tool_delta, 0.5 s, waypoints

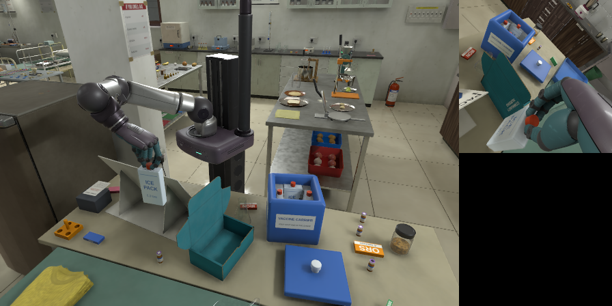R -248 421 724, 0 100 1, 100 0 -10, 10, tips 15 35 124, 24 59 125, 6 61 126, -10 42 56, -22 41 51. Base. Camera 793, -1 47 88, 100 1 0

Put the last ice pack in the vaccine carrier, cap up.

R530618433499499497490t502523491i498488495m500487494r499501499l500500500 B500500500
